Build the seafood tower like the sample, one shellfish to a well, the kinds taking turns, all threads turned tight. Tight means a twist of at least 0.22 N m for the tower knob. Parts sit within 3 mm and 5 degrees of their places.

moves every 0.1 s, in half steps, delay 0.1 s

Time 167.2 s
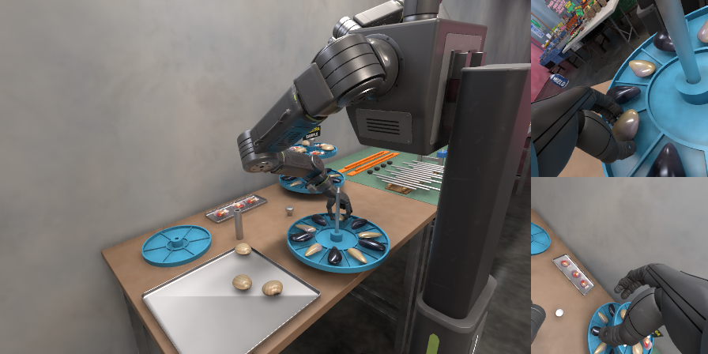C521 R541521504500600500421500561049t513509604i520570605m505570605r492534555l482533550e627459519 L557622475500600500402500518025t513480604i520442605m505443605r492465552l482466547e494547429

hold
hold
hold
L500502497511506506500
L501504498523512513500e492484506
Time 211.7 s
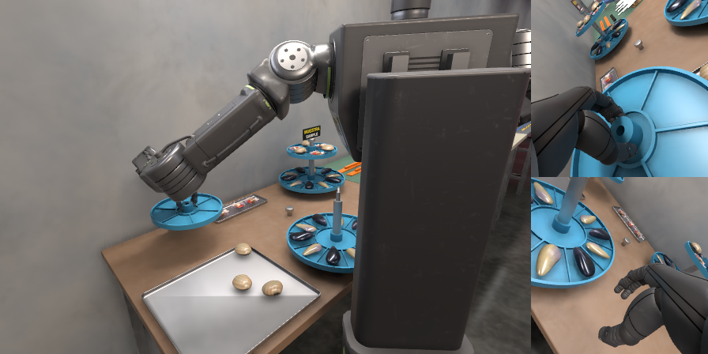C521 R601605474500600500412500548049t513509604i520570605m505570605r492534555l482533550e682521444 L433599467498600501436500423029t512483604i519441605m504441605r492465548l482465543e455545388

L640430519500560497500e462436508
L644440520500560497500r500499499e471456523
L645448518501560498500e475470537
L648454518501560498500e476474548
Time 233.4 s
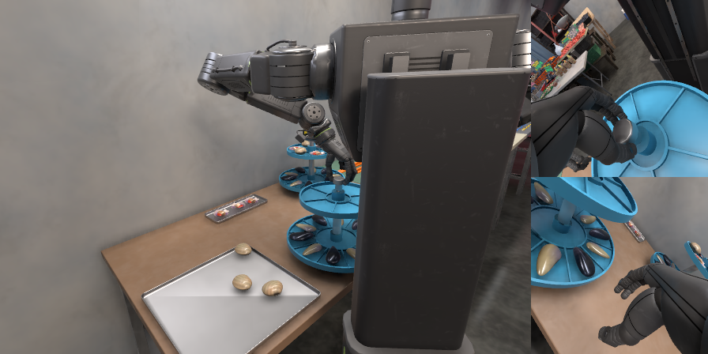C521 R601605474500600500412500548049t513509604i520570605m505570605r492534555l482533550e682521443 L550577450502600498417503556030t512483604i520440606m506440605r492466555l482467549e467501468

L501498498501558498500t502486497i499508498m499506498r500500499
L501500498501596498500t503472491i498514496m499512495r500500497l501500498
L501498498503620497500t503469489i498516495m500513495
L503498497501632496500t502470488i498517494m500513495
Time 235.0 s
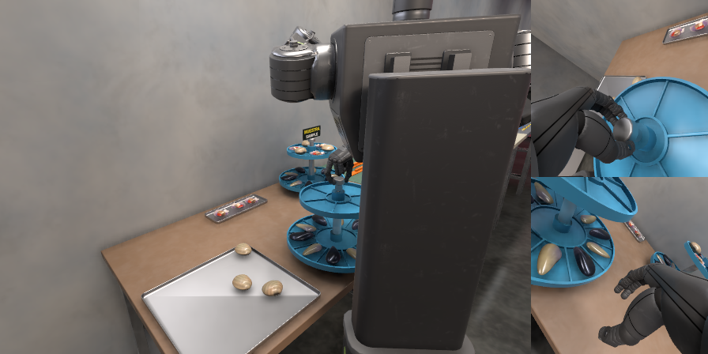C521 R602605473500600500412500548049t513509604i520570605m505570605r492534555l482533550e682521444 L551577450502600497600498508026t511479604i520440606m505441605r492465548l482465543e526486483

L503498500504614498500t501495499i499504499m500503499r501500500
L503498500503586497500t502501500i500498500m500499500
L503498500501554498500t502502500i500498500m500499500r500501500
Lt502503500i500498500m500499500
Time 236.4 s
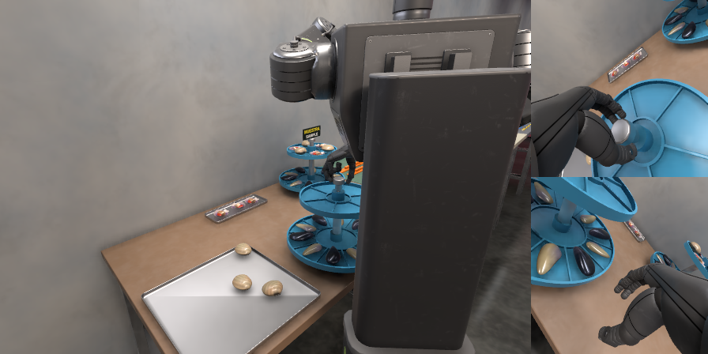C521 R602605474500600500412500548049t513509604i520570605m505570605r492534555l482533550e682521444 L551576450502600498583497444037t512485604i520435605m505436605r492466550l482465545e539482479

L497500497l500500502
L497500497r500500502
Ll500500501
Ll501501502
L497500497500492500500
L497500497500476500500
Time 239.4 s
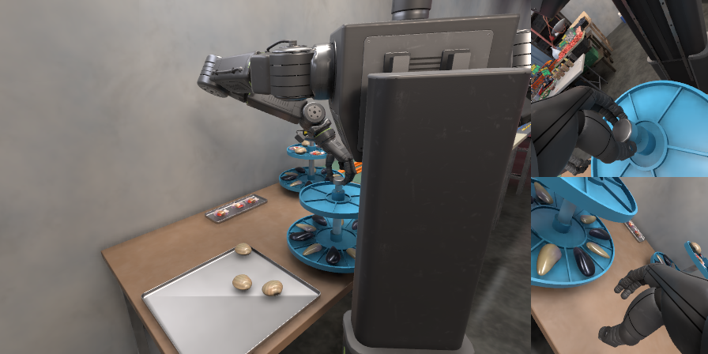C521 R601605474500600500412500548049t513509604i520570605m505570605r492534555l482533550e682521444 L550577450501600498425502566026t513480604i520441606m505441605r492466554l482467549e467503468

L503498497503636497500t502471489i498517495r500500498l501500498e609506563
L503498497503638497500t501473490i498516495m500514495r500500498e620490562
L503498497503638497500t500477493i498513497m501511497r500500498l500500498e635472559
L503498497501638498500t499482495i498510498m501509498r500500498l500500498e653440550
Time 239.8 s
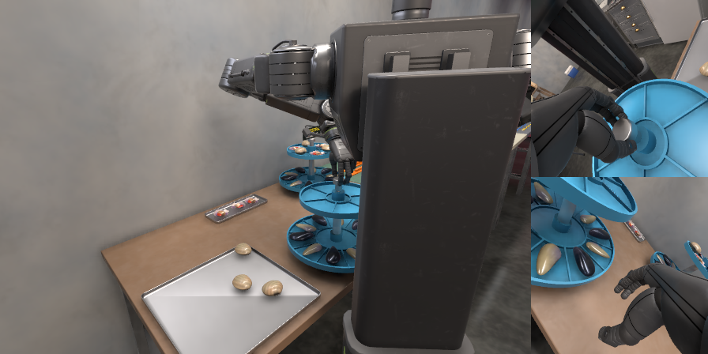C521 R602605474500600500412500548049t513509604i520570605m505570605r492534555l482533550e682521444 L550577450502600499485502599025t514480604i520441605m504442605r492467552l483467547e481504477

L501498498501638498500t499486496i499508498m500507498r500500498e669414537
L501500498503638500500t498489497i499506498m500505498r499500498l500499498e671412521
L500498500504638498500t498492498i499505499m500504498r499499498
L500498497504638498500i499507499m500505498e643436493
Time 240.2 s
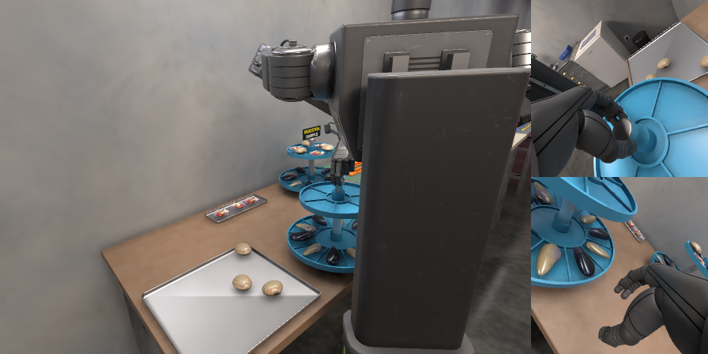C521 R601605474500600500412500548049t513509604i520570605m505570605r492534555l482533550e682521444 L551577450503600498555500584027t514480604i520440605m505441605r492467549l483467545e505494484

L498498499504638498500t498487497i499510498m500508498l500499499
L498500499504638498500t499479494i498514497m500512496r500498500e601470487
L500500500504638498500t499478493i498514496m499513496
L500498500504640498500m499512496r500499499e578480481
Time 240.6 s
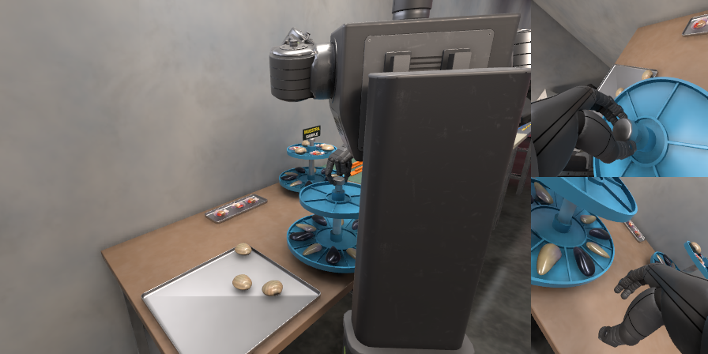C521 R602605474500600500412500548049t513509604i520570605m505570605r492534555l482533550e682521444 L550577450502600497597498526026t513480604i520441605m506441605r491466548l482466543e525486483

L500498500504626498500t500489497i499507498m500506498
L501498498503602497500t501500500i500499500m501500500r500501500e557474477
L501500498501560498500t501501500m501499500
L501500498501516498500t501502500i500498500m501499500
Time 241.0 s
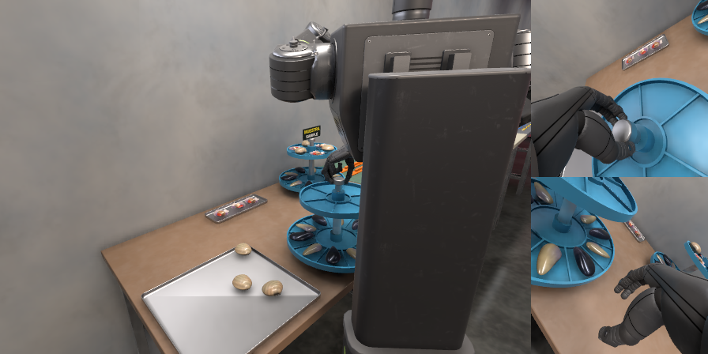C521 R602605474500600500412500548049t513509604i520570605m505570605r492534555l482533550e682521444 L550577450502600498591498459027t512480604i520440605m505440605r492465547l482465543e536484480

L500500500500466500500t501502500i500498500m500499500
L500500500500422500500t501503500i500498500m500498500
L498500499499390502500t500504500i500497500m500497500
L497500497497372503500t500503500m500497499e430518520
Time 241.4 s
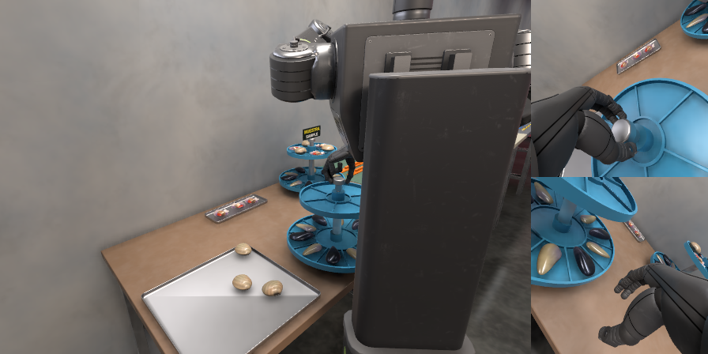C521 R602605474500600500412500548049t513509604i520570605m505570605r492534555l482533550e682521444 L551577450502600498593497463033t513483604i520437605m505437606r492465548l482465543e536484480

L495500496497366503500e425510516
L497500497497364503500m500500499r500500502l500500502
L498500499497364503500m500501500r500501505l500501503e405512512
L498500499496362502500l500501505
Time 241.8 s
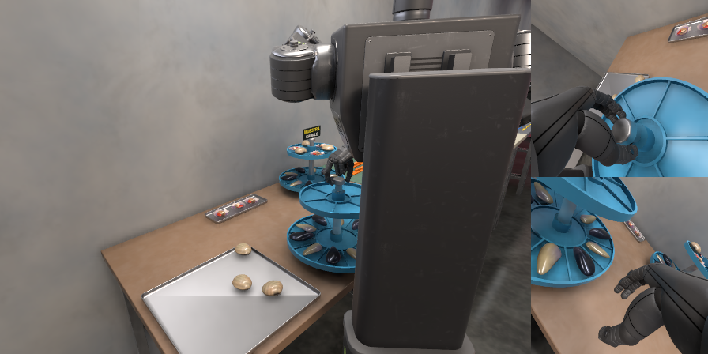C521 R602605474500600500412500548049t513509604i520570605m505570605r492534555l482533550e682521444 L551577450502600498595499531038t513485604i520435605m505435605r492465548l482465543e525486483

L498500499496362502500i500501500r500500502e374534503
L497500497497364503500r500500502
L497500497497364503500l500500501
L497498497497364503500r500500502l500500501
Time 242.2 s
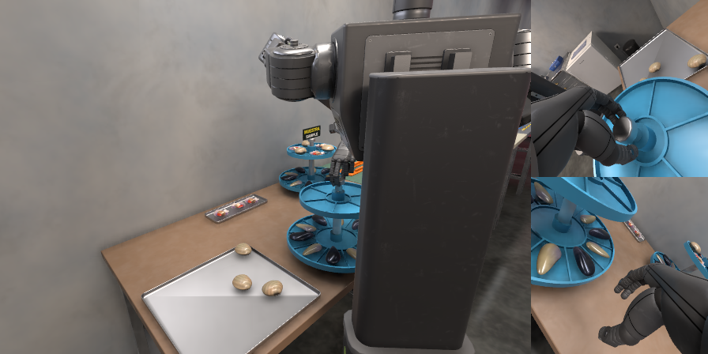C521 R602605474500600500412500548049t513509604i520570605m505570605r492534555l482533550e682521444 L551577450502600498549501587037t513486604i520436605m505436605r492466552l482467548e507490484

L497498497496364502500r500500502e361528461
L498498499496364502500e360536450
L498500499496364502500l501501501e357546438
L497500497497364503500e365548428
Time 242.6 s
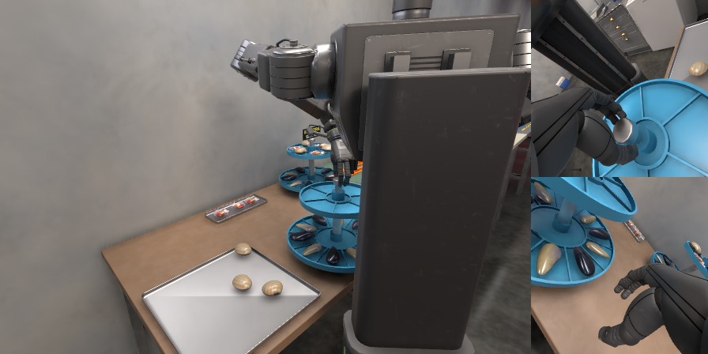C521 R602605474500600500412500548049t513509604i520570605m505570605r492534555l482533550e682521443 L551577450502600498478502598037t513486604i520436605m505436605r492466555l482467549e486494479

L498498496499378502500t500495500i500505500m500504500e385546429
Re499500502 L500496497497402500500e414538438
L503496497498432499500i500505500m500504500
L503498497498462499500t500499500i500504500m500504500
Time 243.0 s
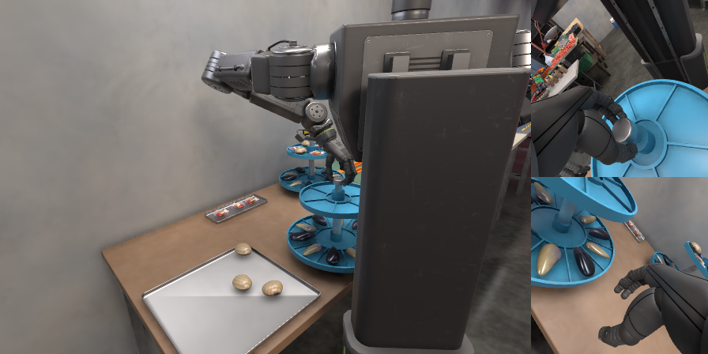C521 R601605474500600500412500548049t513509604i520570605m505570605r492534555l482533550e682521444 L550577450501600499422502563031t513483604i520439605m505438605r492466555l482467550e467501469

Lt501487497i499507498m500505498r500500499l500500499
Lt503473491i498513496m499511496r500500498l500500498
Lt505463484i498517494m499514494r500500497
Lt505465486i498516495l501500498
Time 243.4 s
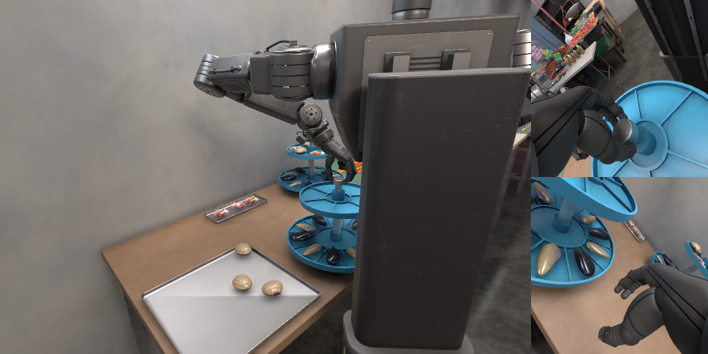C521 R602605474500600500412500548049t513509604i520570605m505570605r492534555l482533550e682521443 L550577450502600498413503549027t512481604i520442605m505442604r492466554l482467549e464502466

Li497517495m500514495r500500498l501500498
L501498496500508500500t504470488i497516495m500512496r500500498
L500500497500524500500t503474491i498513496m500510497r500500498l500500498
L500500497500552500500t503480494i499510497m500507498r500500498l500500498
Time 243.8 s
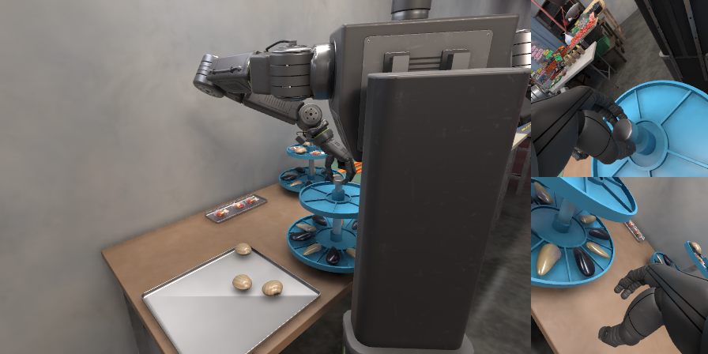C521 R601605474500600500412500548049t513509604i520570605m505570605r492534555l482533550e682521443 L550577450502600498414503550026t512480604i520442605m505443604r492467551l483467546e464502466

L501500498501584498500t502484496i499508498m500505499r500500498
L501500496501612498500t502488497i499507498m500504499r500500498l500499498
L501500496503628497500t501491498i499506499m500502499r500499498
L500500497503636497500t501489498i499507499m500503499e607510562
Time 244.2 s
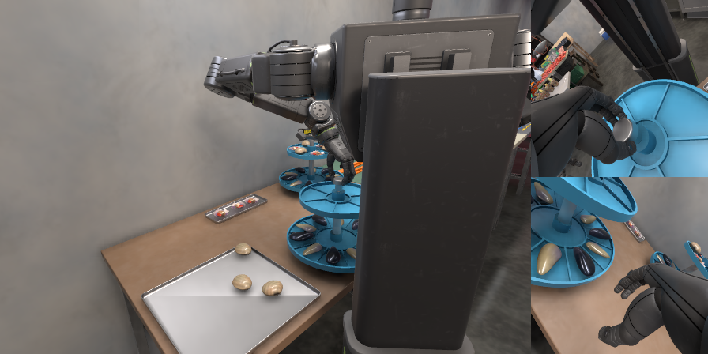C521 R602605474500600500412500548049t513509604i520570605m505570605r492534555l482533550e682521443 L550577450502600498443502582027t513481604i520441605m505442605r492467549l482467544e470504470

L500498497503638497500t501483496i499510498m500506498l500499500e617498559
L500498497503638497500t502475492i498514496m500510497r499499499l500499500e634472558
L500498497503638497500t502474491i498515495e656436550
L500500497501638498500t501482495i499511497m500507498l500499499e667410539
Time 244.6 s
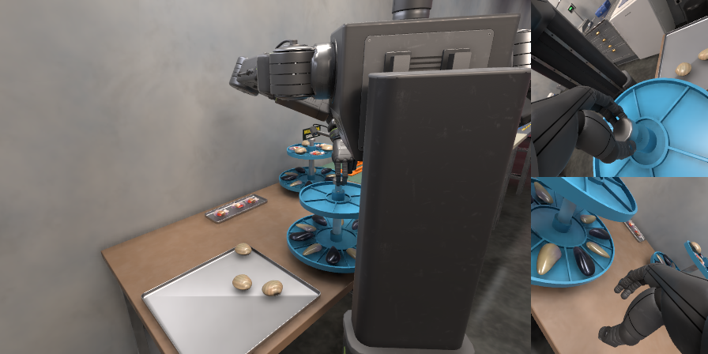C521 R602605474500600500412500548049t513509604i520570605m505570605r492534555l482533550e682521443 L551577450503600498512501599026t513480604i520441605m505442604r492465548l482466543e486504480

L498500499503638500500m500506498r500499499e668410521
L498500499503636500500t501481494i499512497e649430508
L498498499504636498500t501480494m500507497e641438491
L497498500503638497500r500499500
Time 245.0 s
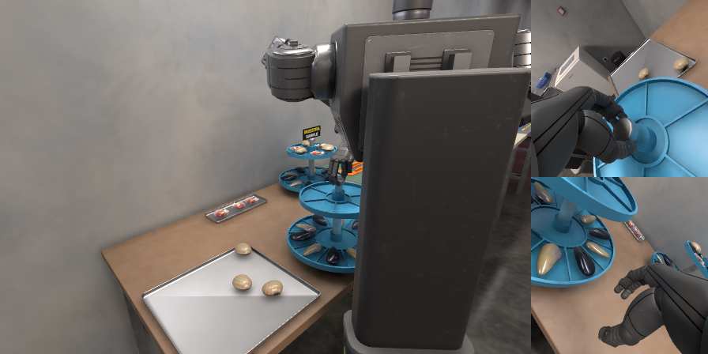C521 R602605473500600500412500548049t513509604i520570605m505570605r492534555l482533550e682521443 L551577450502600498576500565026t513480604i520441605m505442605r492464547l482465543e511491485

L497500500503638497500t501481494e597480486
L499500502503638497500
L500498500504636495500e576480480
L500498500504622495500t501490498i499506499m500504499
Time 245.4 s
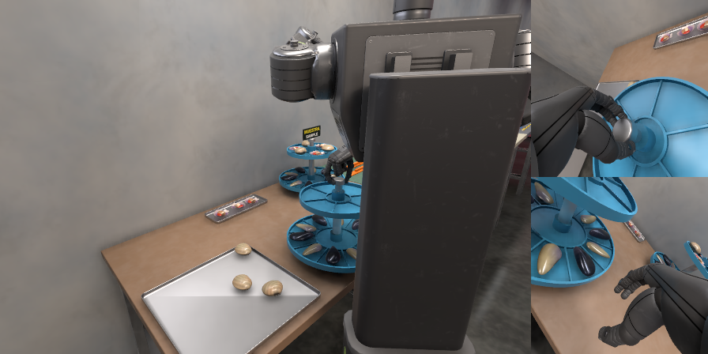C521 R602605473500600500412500548049t513509604i520570605m505570605r492534555l482533550e682521443 L550577450501600497600498497026t512480604i520441605m505442604r492464547l482465543e528487483

L500498500503598497500t501500500i500500501m500501500
Lt501501500i500499500m500499500
L501500498501514498500t501501500i500498500m500499500
L501500498500466500500t500502500m500498500
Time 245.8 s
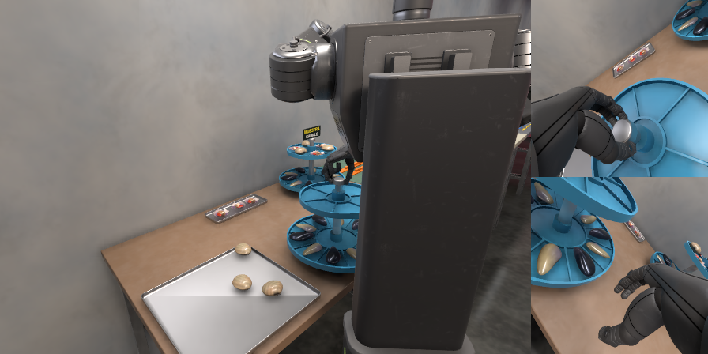C521 R602605474500600500412500548049t513509604i520570605m505570605r492534555l482533550e682521444 L550577450501600498586498450029t512482604i520439606m504440605r492464547l482465543e537483480

L498502499500422500500t500503500i500497500m500498500
L497500497499390502500t500504500m500497500
L497500497496372502500e431514518
L497500497496366502500e426506515
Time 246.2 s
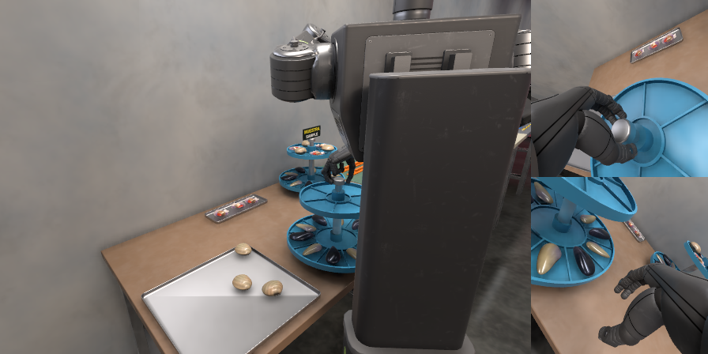C521 R602605474500600500412500548049t513509604i520570605m505570605r492534555l482533550e682521443 L551577450502600498599498486036t512485604i520436606m504436605r492464547l482465543e533485481

L498500499496364502500m501500500r500502502l500501503
L500500497497364503500r500501502e409512511
L500500497497362503500r500502506l501502505
L498500499497362503500r500501504l500500503e374534503
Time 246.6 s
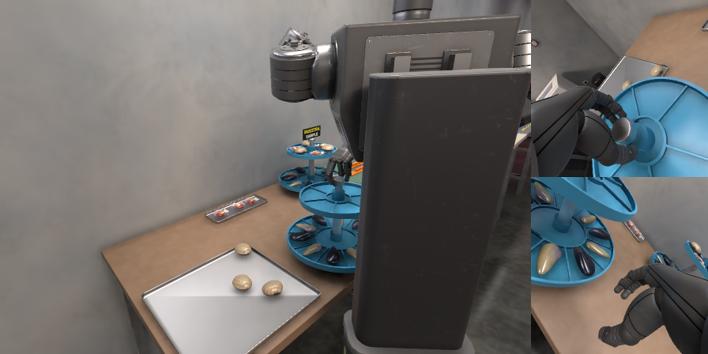C521 R602605474500600500412500548049t513509604i520570605m505570605r492534555l482533550e682521443 L551577450502600498583499556037t512486604i520436606m505436605r492465549l482466545e521487484

L497500497497364503500
L496500499496364502500r500500502l500500501
L497498497496364502500l500500501
L497498497496364502500r500500502e363522463
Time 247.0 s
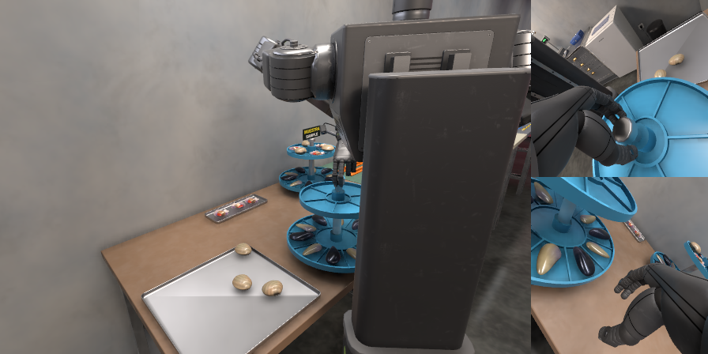C521 R602605474500600500412500548049t513509604i520570605m505570605r492534555l482533550e682521443 L551577450502600498532501595037t512486604i520436606m505436605r492466553l482466548e502491483

L498498499497364503500i499500500r500500502l500500501e360536450
L498500499497364503500l501501502e359542439
L498500496496364502500e365548428
L498498496497378500500t500495500i500506500m500504501e385544429
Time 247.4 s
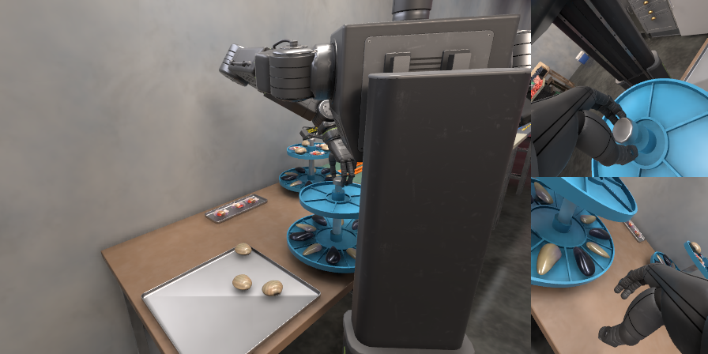C521 R602605474500600500412500548049t513509604i520570605m505570605r492534555l482533550e682521443 L551577450501600499452502588037t512486604i520436606m505436605r492466555l482467550e481496477

Re499500502 L498496496497402500500e413540436
Lt500495500i500506500m500505500
L501498498498484499500t500499500i500501500m500504500
L501500498500534500500t502487497i499508498m500507498r500500499l500500499
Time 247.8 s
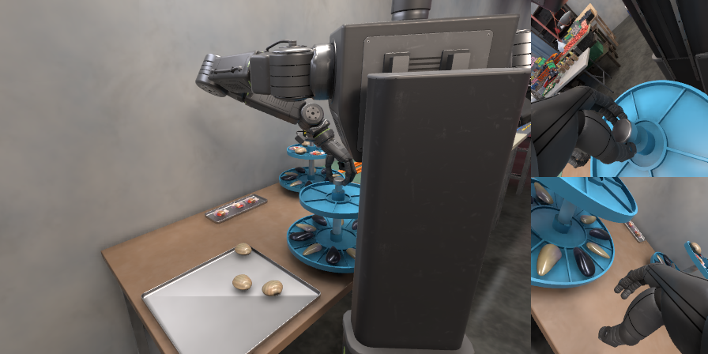C521 R601605473500600500412500548049t513509604i520570605m505570605r492534555l482533550e682521443 L550577450502600498416503554029t512482605i520440606m505440606r492466555l482467550e465502467

L501500498501578498500t503474491i498514495m500512495r500500497l500500498
L501500498501610498500t504468487i498518494m499515493
L501498498501628496500t502472489i498516495m499513494l501500498
L503498497501636496500t502472490i498517495m500513495r500500498l501500498e609506563
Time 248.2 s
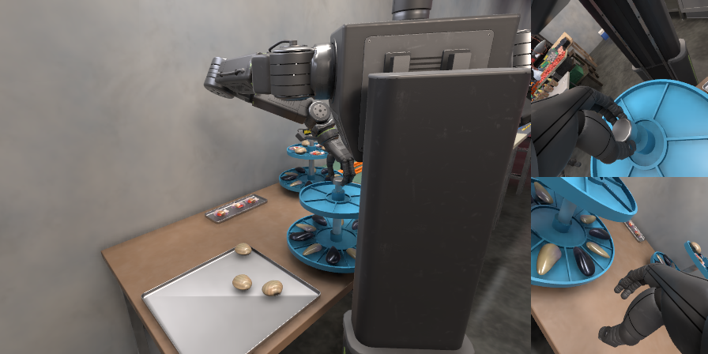C521 R602605474500600500412500548049t513509604i520570605m505570605r492534555l482533550e682521443 L550577450501600498443502582025t514479604i520441605m505442605r492466553l482467548e470504470

L503498497501638496500t501474491r500500498e623492562
L503498497503638497500t500477492i499514496m500511496r500500498l500500498e635470559
L503498497503638497500t500481494i499512497m500509497r500500498l500500498e653438550
L501498498504638498500t499485496i499510498m500507498r500500498e666414537
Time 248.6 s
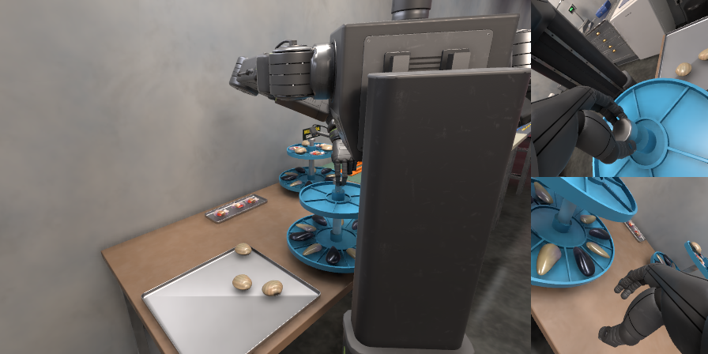C521 R601605474500600500412500548049t513509604i520570605m505570605r492534555l482533550e682521443 L550577450503600498512502599026t514480604i520441605m505442605r492466551l483467546e487504480

L501498498504638498500t499488497i499508498m500505498r500500498l500500498e668410521
L498498499504638498500t498490498r500499498
L500498500504638498500t498491498i499508498m500505498l500499499e643436493
L500498500504638498500t498486497i498511498m500507498l500499499
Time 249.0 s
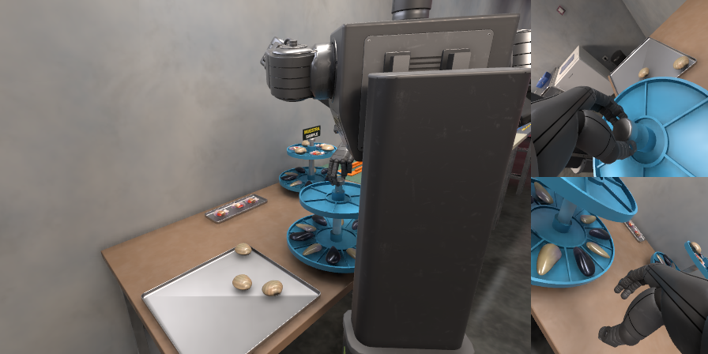C521 R602605474500600500412500548049t513509604i520570605m505570605r492534555l482533550e682521443 L550577450503600498576499565027t514480604i521441605m505441605r492466548l482467544e511492485

L500498500504638498500t499480494i498513497m500510497r499499499e606472484
L500498500504638498500t500479493i498514496m500511496l500499499
L501498498504638498500e582480479
L501498498505624497500t500490498i499507499m500505499
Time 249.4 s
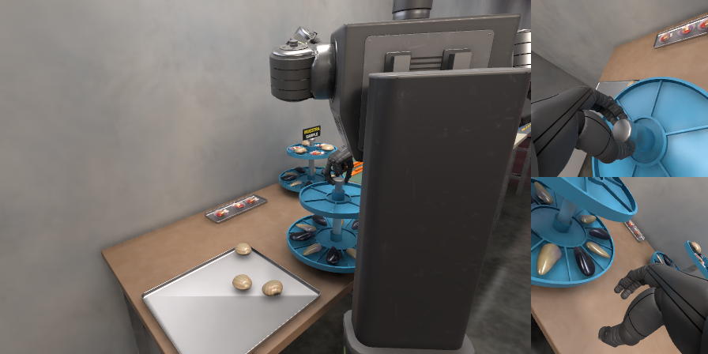C521 R602605474500600500412500548049t513509604i520570605m505570605r492534555l482533550e682521443 L550577450502600497600498498026t512480604i520441605m505441605r491465547l482465543e528487483

L501498498503600497500t501500500i500499500m499500500r501500500l500501500
L501498498503568497500t501501500i500499500m500499500
L501500498501538498500t501502500i500498500m500499500
L498500499501518498500t500502500i500498500m501498500
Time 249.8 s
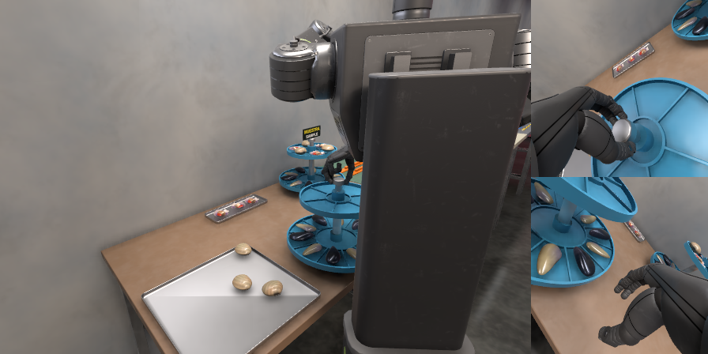C521 R602605473500600500412500548049t513509604i520570605m505570605r492534555l482533550e682521443 L551577450502600498587497451029t512481604i520439606m505439606r492465547l482466543e537484480

Lt500503500i500498500m500498500
Lt500504500i500497500m500497499
hold
Lm500499500r499501501l501500501
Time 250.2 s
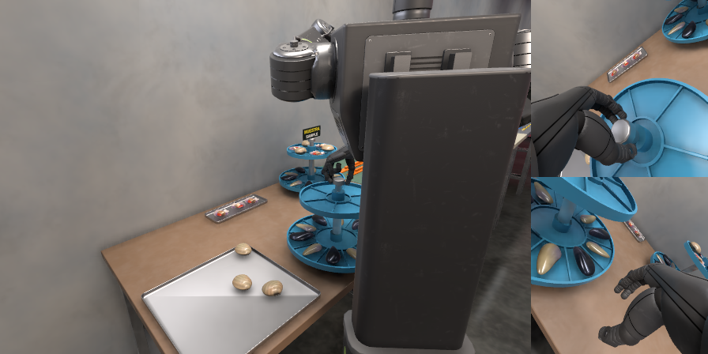C521 R602605474500600500412500548049t513509604i520570605m505570605r492534555l482533550e682521443 L551577450502600498583497444036t512484604i521436606m505436605r492465547l482466543e538483480

L497500497500492500500r500502503l501501504
L497500497500476500500r500501505
L498500499499448502500
L498500499499416502500i499500500l500499503
L498500499497388503500r500500502l500500503
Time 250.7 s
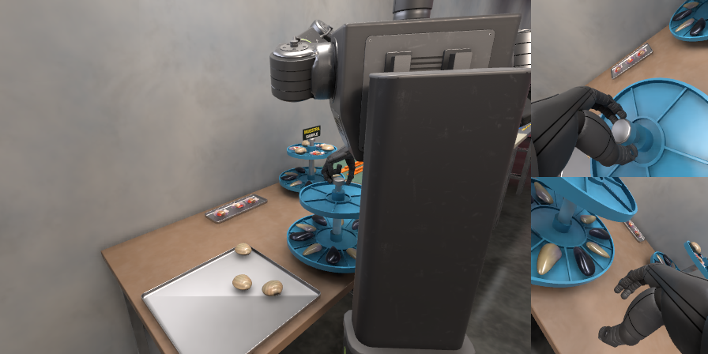C521 R602605474500600500412500548049t513509604i520570605m505570605r492534555l482533550e682521443 L551577450502600498588497453038t512486604i521435606m505435605r492466552l482467547e537484480

L497500497497372503500e435514517
L497500497497366503500r500500502e429506514
L498500499497364503500
L500498497497364503500e406510511
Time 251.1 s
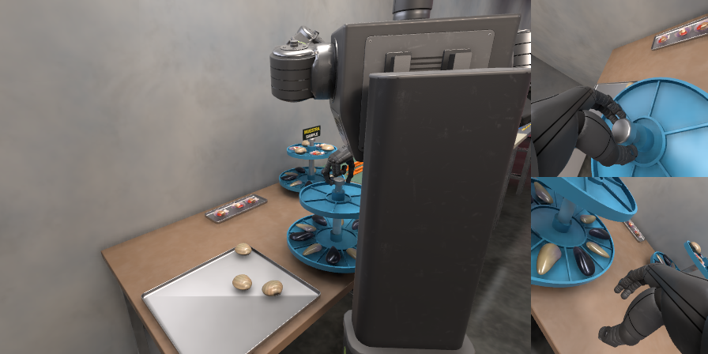C521 R602605474500600500412500548049t513509604i520570605m505570605r492534555l482533550e682521443 L550577450502600498599499514038t512486604i520435606m505435605r492466554l482467550e528486483

L500500497496364502500r499500501
L498498499496364502500e374532503
L497500497497364503500
L496500499497364503500
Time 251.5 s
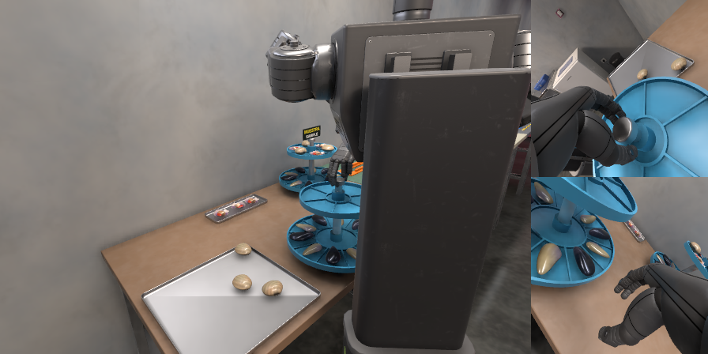C521 R602605474500600500412500548049t513509604i520570605m505570605r492534555l482533550e682521443 L551577450502600498564500577038t512486604i520435606m505435605r492466555l482467550e512489484

L497500497497364503500
L497498497497364503500e361528461
L498498499497364500500e358534449
L498500499497364500500e356546436
